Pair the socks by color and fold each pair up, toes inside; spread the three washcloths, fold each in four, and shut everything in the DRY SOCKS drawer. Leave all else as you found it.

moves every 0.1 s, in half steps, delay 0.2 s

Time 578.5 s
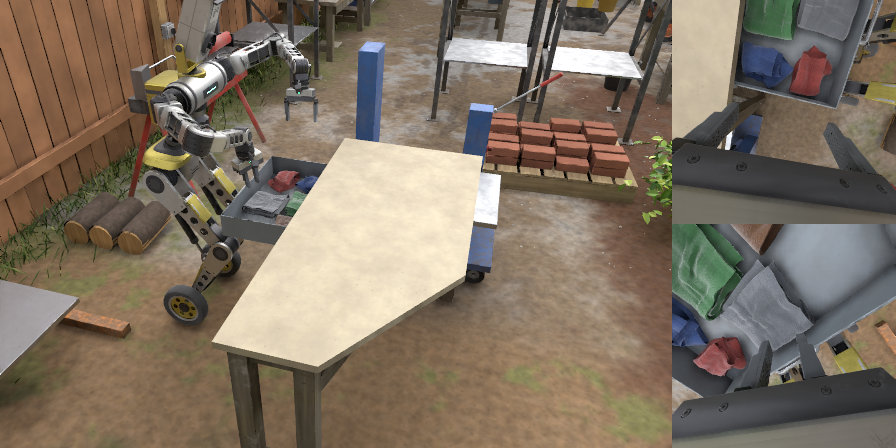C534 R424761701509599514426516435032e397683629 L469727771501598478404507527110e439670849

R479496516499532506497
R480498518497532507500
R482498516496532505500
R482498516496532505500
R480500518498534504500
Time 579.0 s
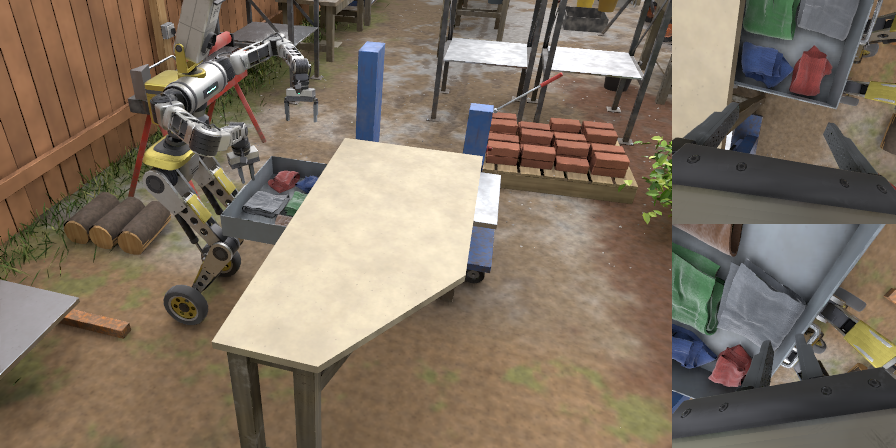C534 R419760705508599509409511460029e402684632 L469727771501598478404507527110e439670849

R479500519499534506500
R479502519499532506500
R480504520496532505500
R478508524496532505500
R478512524498532504500
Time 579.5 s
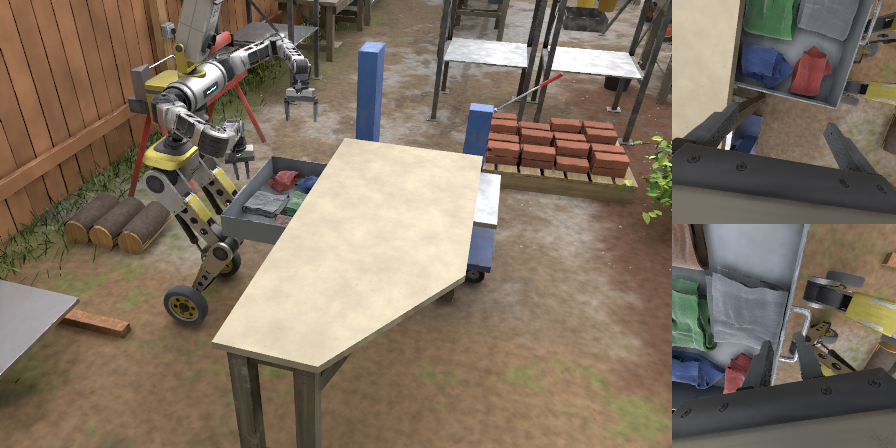C534 R413761710505600504401506489029e407688637 L469727771501598478404507527110e439670849

R478516521498532504500e520524527
R479518519499532506500e516524528
R482520516497532507500e513524520
R489524512498524504500
R494528509498514501500
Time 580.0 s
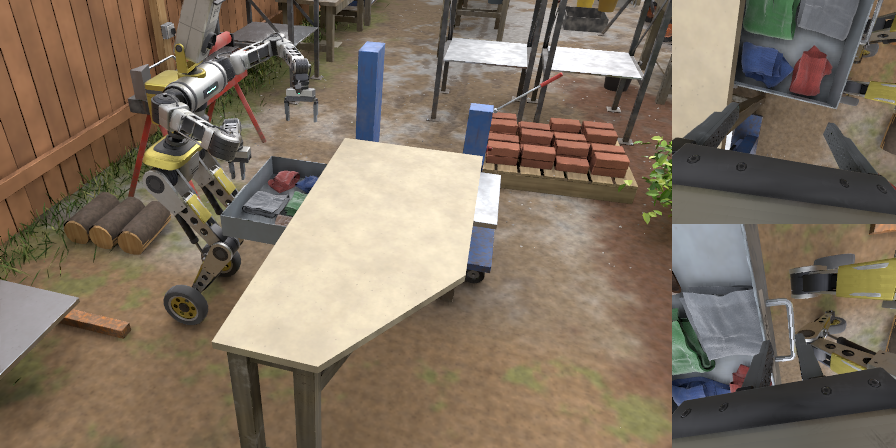C534 R408764716501600501402501519029e413694645 L469727771501598478404507527110e439670849

R494538506
R496546505500502500500
R499542503
R500532500
R500518500
